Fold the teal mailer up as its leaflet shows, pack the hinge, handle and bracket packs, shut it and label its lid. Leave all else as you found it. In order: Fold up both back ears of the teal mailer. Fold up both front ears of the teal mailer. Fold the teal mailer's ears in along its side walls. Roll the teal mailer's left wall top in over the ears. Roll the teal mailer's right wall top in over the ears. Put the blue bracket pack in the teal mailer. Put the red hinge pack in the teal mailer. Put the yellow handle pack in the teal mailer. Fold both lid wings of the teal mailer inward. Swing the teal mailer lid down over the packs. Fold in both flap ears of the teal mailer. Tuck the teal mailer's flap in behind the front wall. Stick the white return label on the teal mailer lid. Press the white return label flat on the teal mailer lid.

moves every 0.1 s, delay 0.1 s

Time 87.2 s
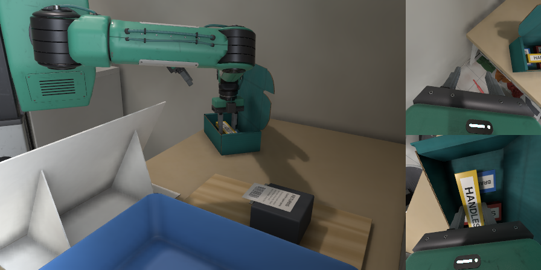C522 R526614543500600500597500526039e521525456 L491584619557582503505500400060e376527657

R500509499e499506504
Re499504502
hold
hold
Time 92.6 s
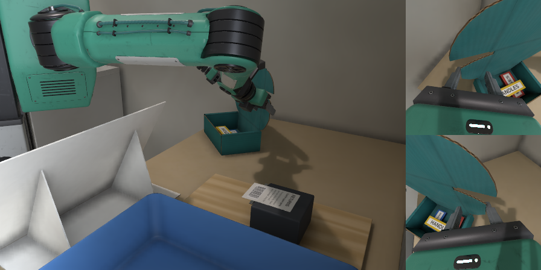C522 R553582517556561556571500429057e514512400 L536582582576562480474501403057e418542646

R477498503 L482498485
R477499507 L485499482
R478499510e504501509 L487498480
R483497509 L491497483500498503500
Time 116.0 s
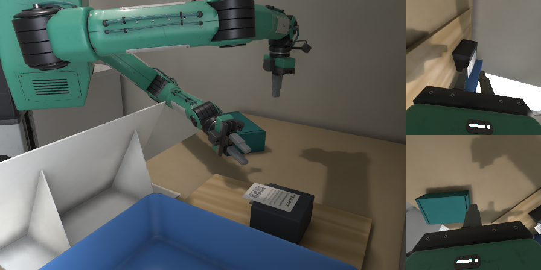C522 R563570516500600501539501408000e516506435 L531592446548524416511403479029e462579575

B500500491
B500500492
B500500492
B500500492
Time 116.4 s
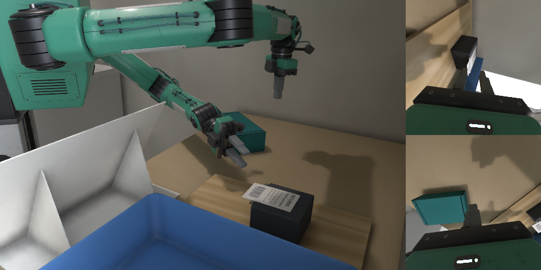C522 R564570512500600501537501407000e514506432 L530592442546524414511403479029e464579573

B500500492
B500500493
B500500494
B500500494
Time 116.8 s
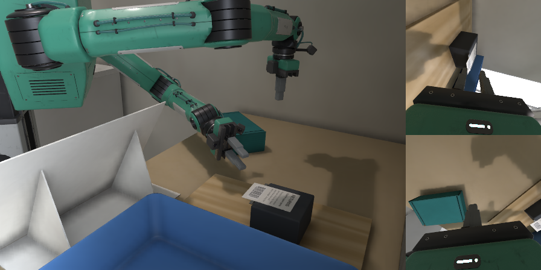C522 R564570508500600501535501406000e513506429 L529592439544524413510403478029e466579571

B500500494
B500500495
B500500496
B500500497
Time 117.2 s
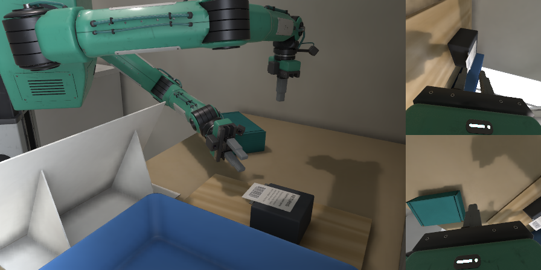C522 R564570505500600501533501406000e512506427 L528592436543524413510403478029e467579570

B500500498
B500500498
hold
hold
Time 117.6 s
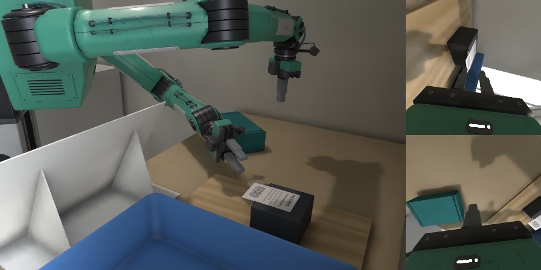C522 R564570504500600501533501405000e512506426 L527592435542524412510403478029e468579569

hold
L501509492496501498500
L504519484492501497500
L506520479493501497500
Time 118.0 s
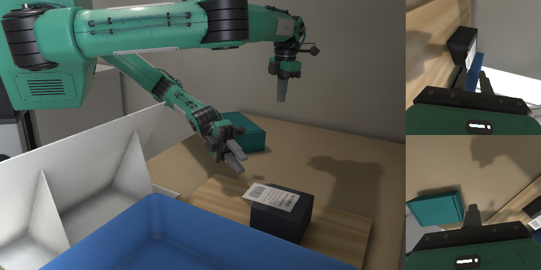C522 R564570504500600500533500405000e512506427 L528595432542518411508402484029e466581565

L508512479496500498500
L508505481498500499500
L505503485
L503500492
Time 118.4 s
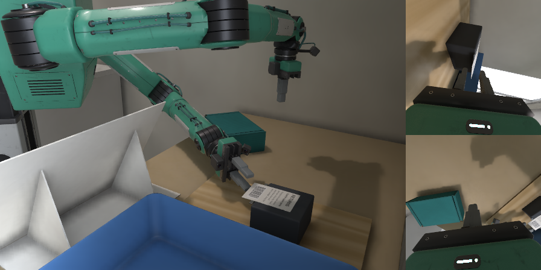C522 R564570504500600501533501405000e512506427 L532599425542514410506401488029e467581556

hold
hold
L498499501500500500470
hold
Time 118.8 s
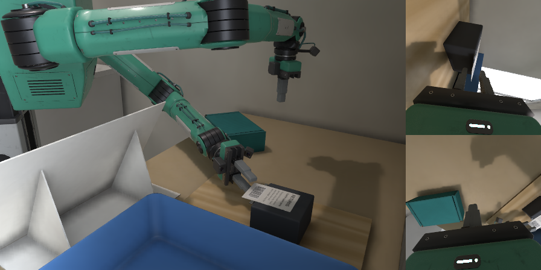C522 R564570504500600501533501406000e512506427 L532599423542514410506401487029e468580555

L499499501
hold
hold
hold
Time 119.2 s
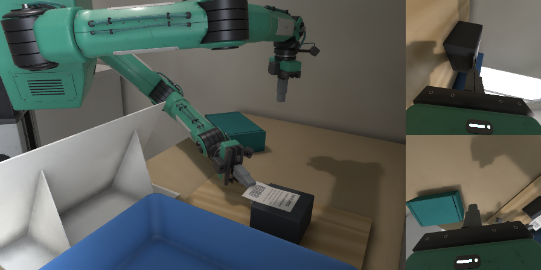C522 R564570504500600501533501405000e512506427 L532599423541513410506401488000e468580555

L496497503
L494494504
L490489507
L487483509
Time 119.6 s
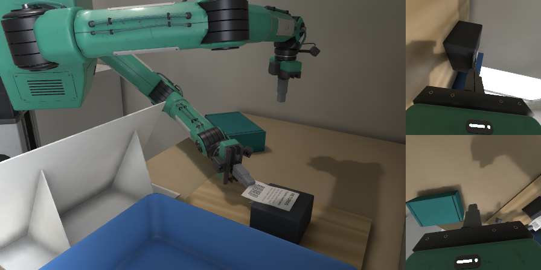C522 R564570504500600501533501405000e512506427 L531598424542514410506401488000e467582557

L486471517
L487461527500499500500
L491466541499495500500e486510534
L493478552499490500500e471523533
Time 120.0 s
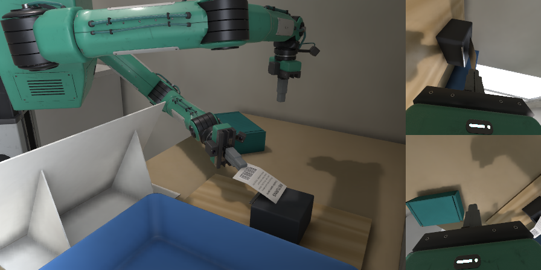C522 R564570504500600501533501406000e512506427 L526586433543514411506401487000e463585569

L495491557499487500500
L497497558498486500500
L498500559498486500500
L498501560498486500500
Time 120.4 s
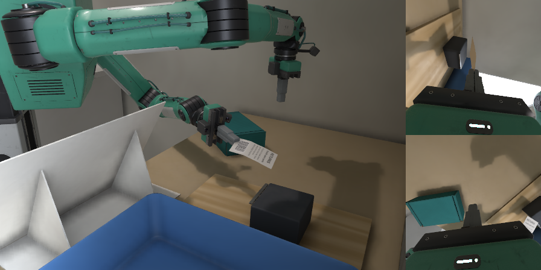C522 R564570504500600501533501405000e512506427 L525582457558513420509401490000e444597580

L498501560498485500500e456519520
L498501560499485501500e457515518
L498501560499485501500e458513515
R498500500 L498501560498486500500
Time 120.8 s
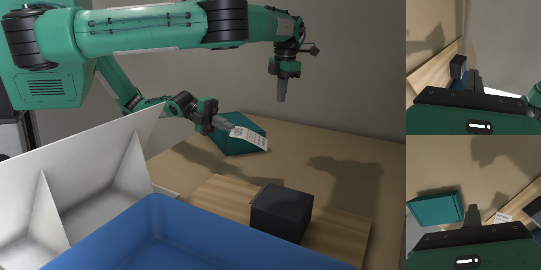C522 R564570504500600501533501405000e512506427 L525582485575513435512401494000e426604588

R493507504 L497501559498486500500
R488513507 L497501560499485500500
R485517509 L497501560499485500500e462505508
R485517509500501500500 L497502560499485500500e465503508
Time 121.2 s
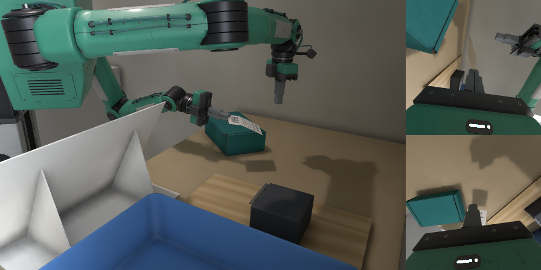C522 R561574506500600500533500405000e512508427 L524583507585512449513401498000e409607593

R485517510 L498502561498484500500e465503504
R485517510 L497505558498484500500e465504497
R484517509 L497517548500488498500e465505493
R486516508499501500500 L497528535501493495500e467505491
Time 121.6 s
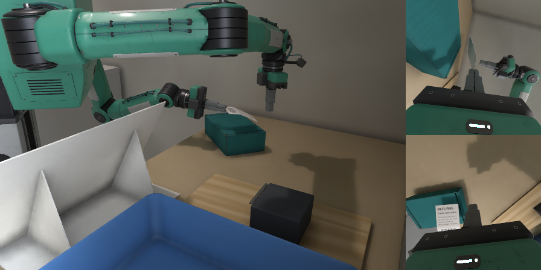C522 R555582510500600500532500405000e512511428 L523584532594511468513401503000e394608594

R491510505 L499522519501496496500e480503492
Le493501495
hold
hold
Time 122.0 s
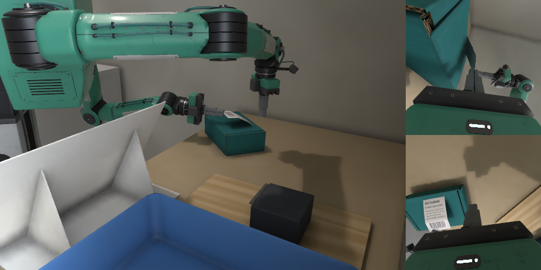C522 R552585512500600499531499405000e512512430 L523592539596507473508400503000e388609592

hold
hold
L499499499
L499499498
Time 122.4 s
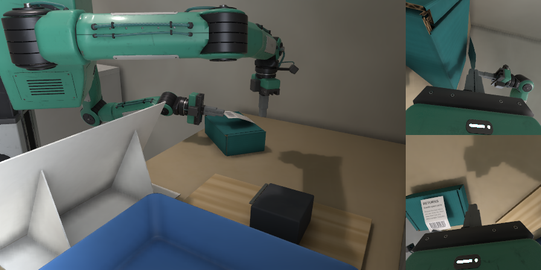C522 R552585512500600499531500405000e512512430 L523592539596507473508400503000e388609592

hold
hold
hold
R493502518 L495500498
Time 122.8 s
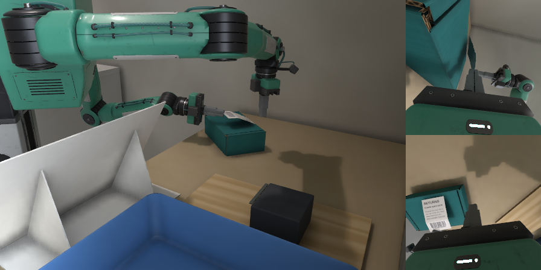C522 R552585512500600499531500405000e512512430 L523592539596508473508400503000e388609592

R487506537 L490501497
R482508548e498507541 L491505499500500499500
R483508547e497506542 L496509500500500498500
R484509545e494509543 L499512499
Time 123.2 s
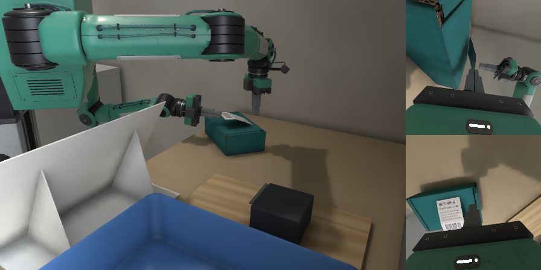C522 R547588529500600499531500405000e512515445 L520594538596506473507400503000e384610590

R485513542e492512540 L499511499501500498500
R488524530e493518532 L499507499e499501497
R492534518e494522522 Le502502500
R497529506 L500500499
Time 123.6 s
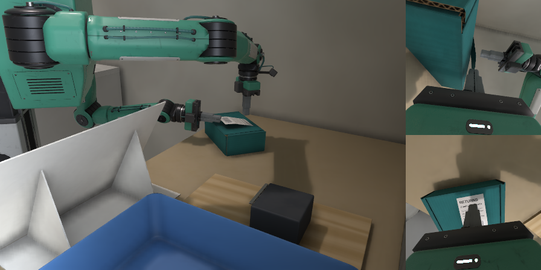C522 R542600543499600499531499405000e509522459 L520597538596505473506400502000e383610588

R500514501
R499507499
R498504499 L499499499500500500510
L499499499500500500508
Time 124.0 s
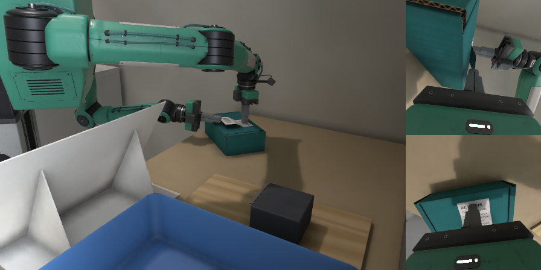C522 R542603543500600499531499405000e509524460 L520597538596505473506400502008e383610588

L499499499
hold
L498499499
L493499501
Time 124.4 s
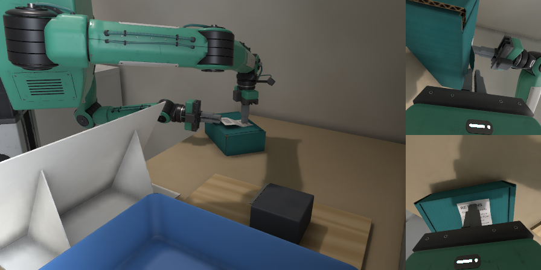C522 R542603543500600500531500405000e509524460 L520597538596505473506400502006e383610588

L487498503
L479497505
L475495508
L474494516
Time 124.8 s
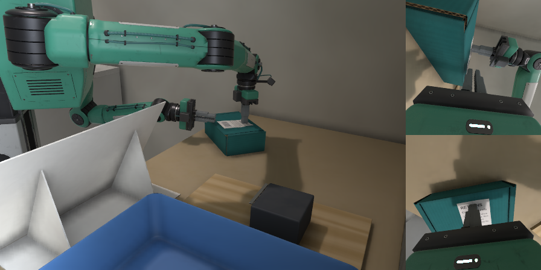C522 R542603543500600500531500405000e509524460 L512596540596505473506400502006e375608590

R499503499 L477493522
L486495516
L494497506
hold
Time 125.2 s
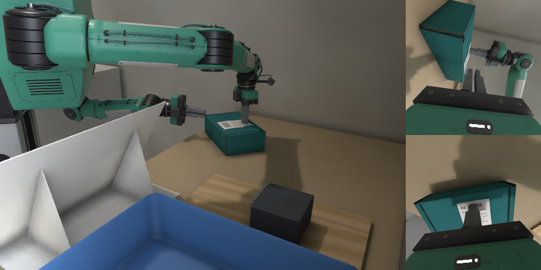C522 R542603543500600499531499405000e509524460 L506594547596505473506400502006e368605596

hold
hold
hold
R498497499 L498488515500500500540
R495492498500499500536 L496477530500500500540
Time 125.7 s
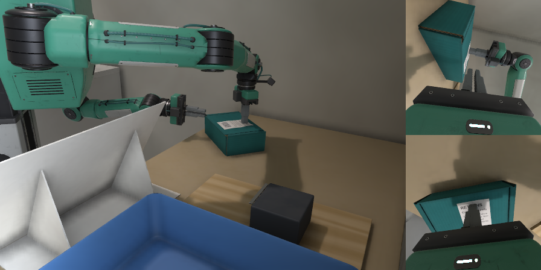C522 R542603543500600499531499405000e509524460 L506593549596505474506400502021e368604598

R482492494 L495471538500500500539
R471496490 L494470537
R477504490e503498487 L494469536e499470543
R489509494 L495470536e499467542
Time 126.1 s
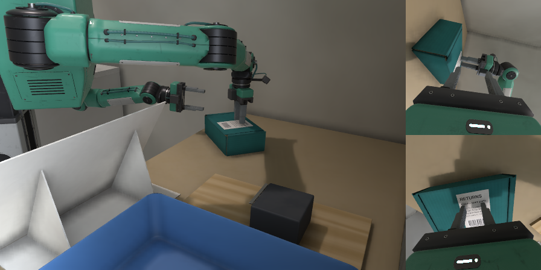C522 R534602541500600500532499405036e510522454 L504581565596505473506400502060e367592616

R497508498 L496471537
R498502499 L496473534
R497497499 L498483521
R493492498 L499493507
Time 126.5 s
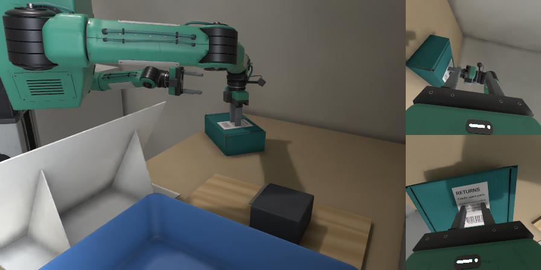C522 R533603540500600500532500405036e510522453 L503571578596506473506400502060e365579630

R481492493
R470496488
R475504490
R488509495e500503498
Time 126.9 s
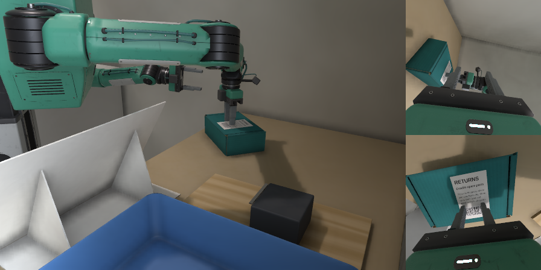C522 R524601537500600500532499405036e511521449 L503571578596505473506400502060e365580630

R496508499e499502501
hold
R497497499
R496489498
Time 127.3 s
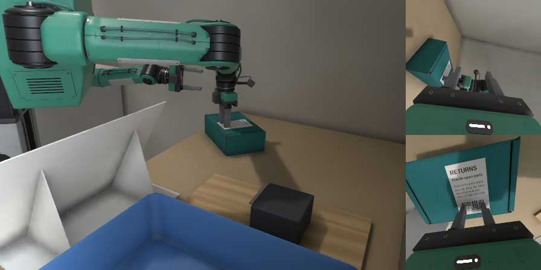C522 R523603537500600500532500405036e511521449 L503571578596505473506400502060e365579629

R498472496
R501459490501501500524
R503459478e502476477
R505466467500500500500e502478468 Le503502503
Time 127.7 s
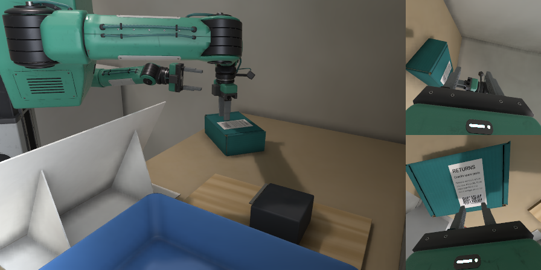C522 R523589533500600500531500405060e512513442 L503571579596505473506400502060e365580630

R507472460e501484464
R508474458e499483461
R507478456
R507478460
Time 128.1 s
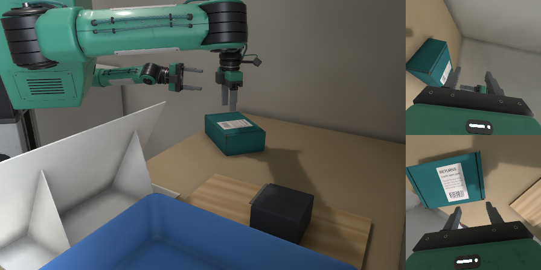C522 R526578516500600500531500405060e512506425 L503571578596505473506400502060e365579630

R504486475
hold
R499499499
hold
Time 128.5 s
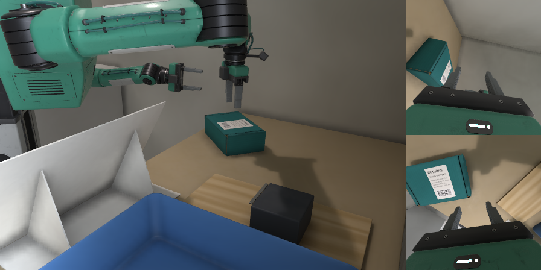C522 R527575510500600500531500405060e511504419 L503571578596505473506400502060e365579630

hold
hold
hold
hold
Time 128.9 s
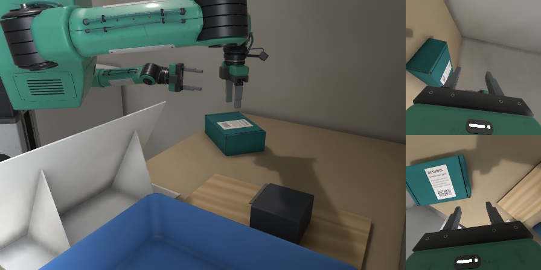C522 R527575510500600500531500405060e511504419 L503571578596505473506400502060e365579630

hold
hold
hold
hold
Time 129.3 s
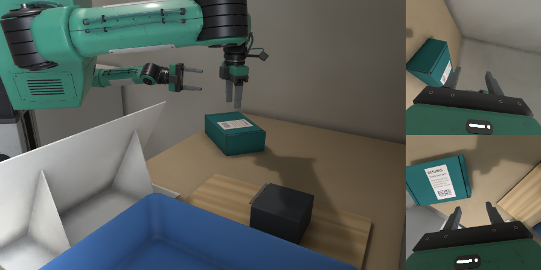C522 R527575510500600500531500405060e511504419 L503571579596505473506400502060e365579630

hold
hold
hold
hold
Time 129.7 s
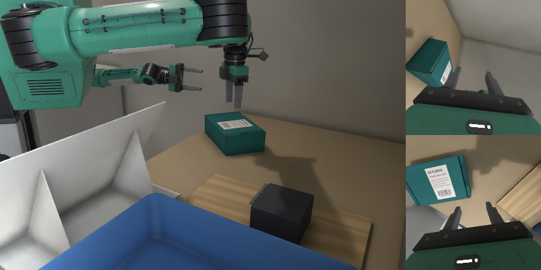C522 R527575510500600500531500405060e511504419 L503571579596505473506400502060e365579630

done
